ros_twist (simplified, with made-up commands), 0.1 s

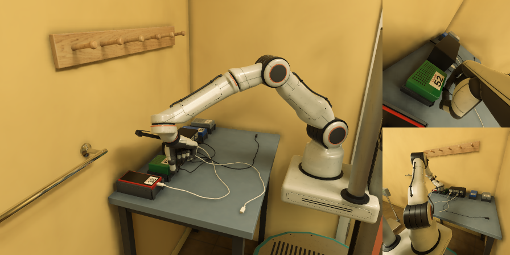R 588 265 37, 0 -2 -100, 7 -100 2, 0, tips 25 54 154, 27 80 156, 9 64 89, -15 61 79, -31 59 72. Base. Camera 70 1157 620, 42 -83 -36, -90 -45 -2

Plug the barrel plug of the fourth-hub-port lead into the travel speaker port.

twist: {linear: {x: 0.000, y: 0.000, z: 0.000}, angular: {x: 0.00, y: 0.00, z: 0.00}}
gripper: {position: 0.000}
thumb: {thumb_x: 0.009, thumb_y: 0.039, thumb_z: -0.030}
index: {index_x: 0.010, index_y: -0.030, index_z: -0.025}
middle: {middle_x: 0.000, middle_y: 0.000, middle_z: 0.000}
ring: {ring_x: 0.000, ring_y: 0.000, ring_z: 0.000}
little: {little_x: 0.000, little_y: 0.000, little_z: 0.000}
cmd_vel: {linear: {x: 0.000, y: 0.000}, angular: {z: 0.00}}
